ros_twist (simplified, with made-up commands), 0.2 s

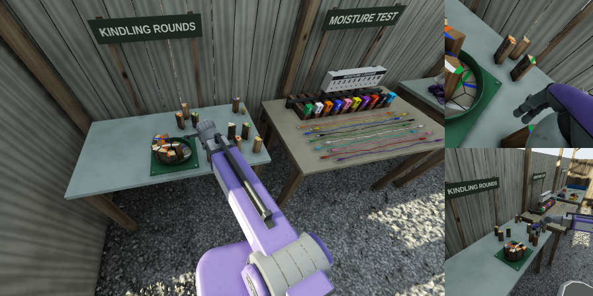R 671 122 165, -2 0 -100, 100 -3 -2, 58, tips 15 11 122, 24 84 123, 7 84 123, -9 31 78, -18 32 70. Base. Head -12 50. Camera 31 155 874, 63 -14 -77, -21 -98 0

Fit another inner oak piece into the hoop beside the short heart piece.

twist: {linear: {x: -0.034, y: -0.117, z: -0.007}, angular: {x: 0.00, y: -0.07, z: 0.35}}
gripper: {position: 0.058}
thumb: {thumb_x: 0.000, thumb_y: 0.000, thumb_z: 0.000}
index: {index_x: 0.000, index_y: 0.000, index_z: 0.000}
middle: {middle_x: 0.000, middle_y: 0.000, middle_z: 0.000}
ring: {ring_x: 0.000, ring_y: 0.000, ring_z: 0.000}
little: {little_x: 0.000, little_y: 0.000, little_z: 0.000}
cmd_vel: {linear: {x: 0.000, y: 0.000}, angular: {z: 0.00}}
head: {pan: 0.00, tilt: 0.00}
